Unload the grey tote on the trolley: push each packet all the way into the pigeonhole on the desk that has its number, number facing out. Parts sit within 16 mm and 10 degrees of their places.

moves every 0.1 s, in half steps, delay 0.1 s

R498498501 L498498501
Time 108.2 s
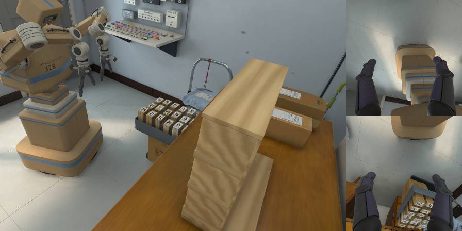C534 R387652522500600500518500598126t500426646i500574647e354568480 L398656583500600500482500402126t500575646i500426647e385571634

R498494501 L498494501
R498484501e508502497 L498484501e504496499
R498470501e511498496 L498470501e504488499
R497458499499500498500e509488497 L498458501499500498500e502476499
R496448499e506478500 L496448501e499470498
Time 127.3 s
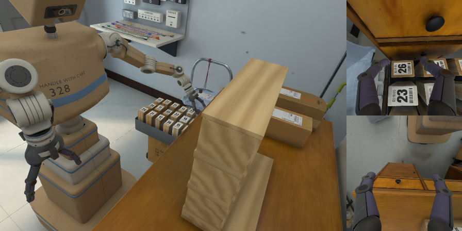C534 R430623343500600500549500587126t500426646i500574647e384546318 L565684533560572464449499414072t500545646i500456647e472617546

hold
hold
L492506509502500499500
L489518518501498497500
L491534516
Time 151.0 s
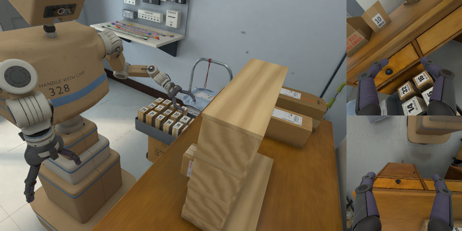C534 R430624343500600500549500587126t500426646i500574647e384546318 L536654501572536440431543442072t500545646i500456647e432630550

L501548597496478531500
L500550599496478531500
L501548601496478533500
L497548598496476533500
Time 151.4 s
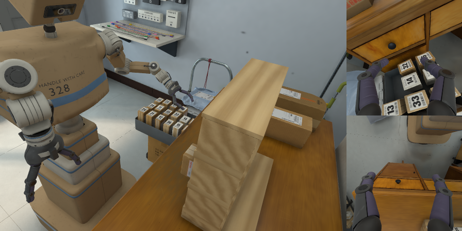C534 R430624343500600500549500587126t500426646i500574647e384546318 L537665521571550449432525431072t500545646i500456647e432626555

L497548596496476533500
L494546593498476530500
L495542590498476530500
L492536577498480526500
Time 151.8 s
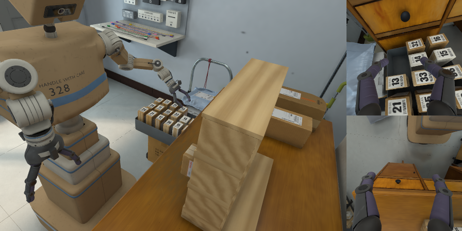C534 R430624343500600500549500587126t500426646i500574647e384546318 L536676541565564459441508420072t500545646i500456647e437621560

L493526561501484521500
L495516540501488515500
L496504518
hold
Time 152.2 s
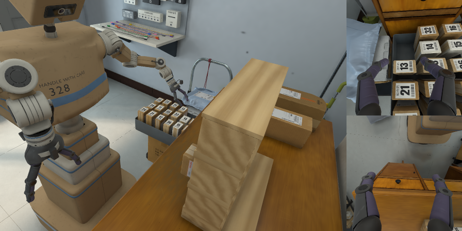C534 R430624343500600500549500587126t500426646i500574647e384546318 L535681553560572464449500414072t500545646i500456647e443616562

hold
hold
L499514498t500502500i500497500
L500532500t500504500i500496500
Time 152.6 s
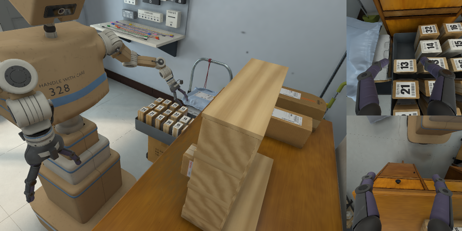C534 R430624343500600500549500587126t500426646i500574647e384546318 L535682553560572465449500414073t500545646i500456647e443616562

L500546500
L499552503500502500500
L498552501
L499548503i500499500
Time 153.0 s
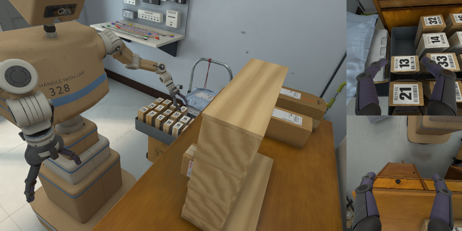C534 R430624343500600500549500587126t500426646i500574647e384546318 L535692553560572464448500414080t500549646i500453647e447619559

L498538501502500499500
L498524501t500493500i500506500
L497512499t500488500i500512500
L497504499i500512500
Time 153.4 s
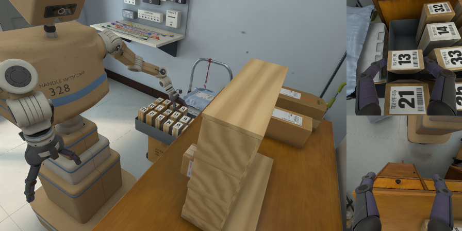C534 R430624343500600500549500587126t500426646i500574647e384546318 L535700553560572464448500415074t500545646i500455647e452620556

Lt500501500i500502500
L498496501t500490498i500519497
L498484501t500476496i500537491
L499468498t500466492i500547484
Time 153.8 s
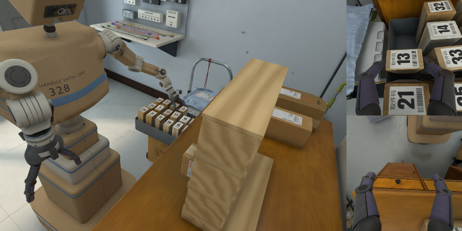C534 R430624343500600500549500587126t500426646i500574647e384546318 L535700553560572464448501415068t500544646i500459646e452620556

L497444499t500467492
L497424499t500465490i500548482
L497406499
L497390499
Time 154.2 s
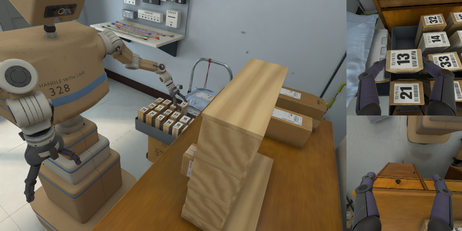C534 R430624343500600500549500587126t500426646i500574647e384546318 L535688553560572465448501414065t500541646i500460646e446619559

L497384499
L499382496
L499388492499504496500
L500390481501508491500
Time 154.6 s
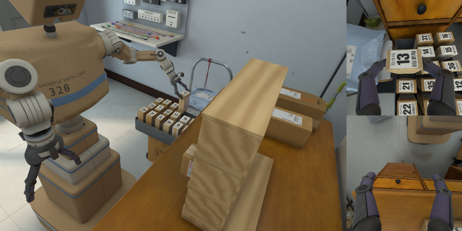C534 R430624343500600500549500587126t500426646i500574647e384546318 L535665553560572465448501414065t500541646i500459646e441613565

L498406463502516482500
L497422446502522476500
L491432437503526472500e478510497
L489438436504526469500
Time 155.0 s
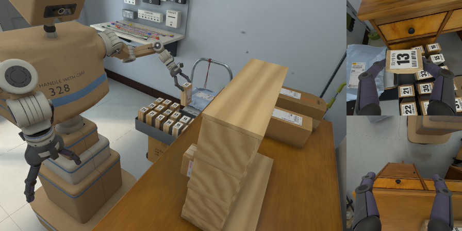C534 R430624343500600500549500587126t500426646i500574647e384546318 L535646543565563458438512422065t500541646i500459646e437611566

L484440434504526469500
L484444434502526470500
L484446429502526470500
L486448429504526469500
